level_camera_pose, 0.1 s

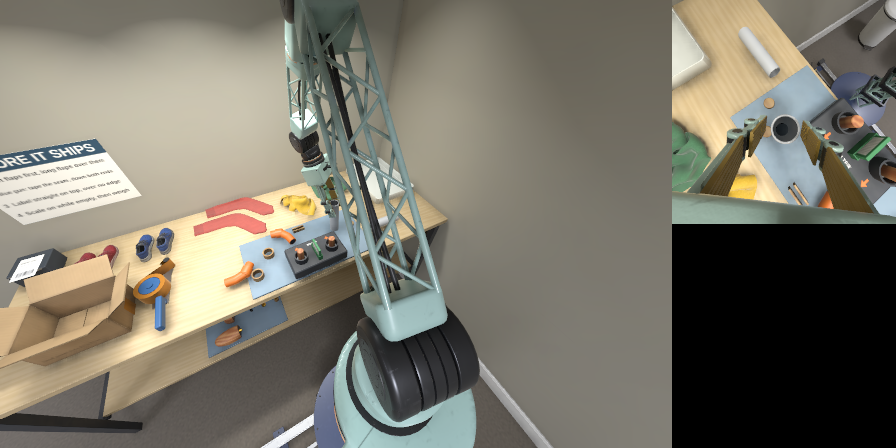R -10 705 776, 33 94 -10, -29 0 -96, 69. Base. Camera 856, 0 73 69, 100 0 0
R498676444533594490471500404069 B500500500

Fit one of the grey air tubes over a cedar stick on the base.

R498676444533594490471500404029
